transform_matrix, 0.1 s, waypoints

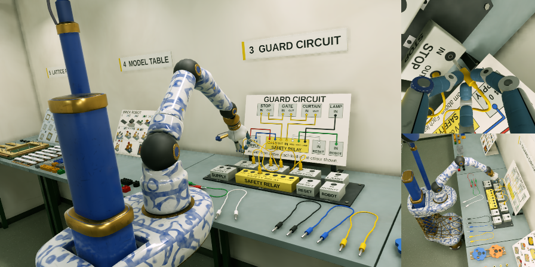R 714 152 861, 53 12 -84, 82 20 54, 12, tips 0 -16 146, 15 4 147, -10 2 146. Base. Camera -553 -697 1322, 73 64 -24, 63 -77 -12
matrix: -0.236 0.816 0.527 0.714 0.972 0.202 0.122 0.152 -0.007 0.541 -0.841 0.861; gripper: 0.012; thumb: 0.000 -0.016 0.146; index: 0.015 0.004 0.147; middle: -0.010 0.002 0.146
base: 0.000 0.000 0.000

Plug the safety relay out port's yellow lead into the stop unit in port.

matrix: -0.237 0.823 0.517 0.715 0.972 0.203 0.122 0.151 -0.005 0.531 -0.847 0.854; gripper: 0.000; thumb: 0.000 -0.015 0.146; index: 0.007 0.003 0.144; middle: -0.002 0.001 0.143
